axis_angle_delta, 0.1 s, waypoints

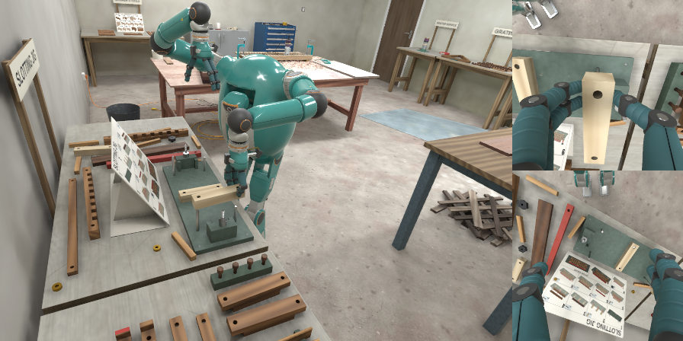R 372 5 400, 0 0 -100, 0 100 0, 126, tips 0 -75 146, 12 74 147, -12 74 147. L 565 340 161, -1 -1 -100, 49 87 -1, 31, tips 0 24 145, 12 -24 146, -12 -23 147. Base. Camera 1232 835 721, -73 -46 -51, -57 82 8

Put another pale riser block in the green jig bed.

right position: 0.0 0.0 0.0
left position: -0.1 -0.6 -0.7; rotation: -0.44 -0.25 -0.86 0.4; gripper: 1.6; thumb: 0.0 -3.2 -1.6; index: 0.0 2.6 -1.0; middle: 0.0 2.7 -1.1
base: 0.0 0.0 0.0
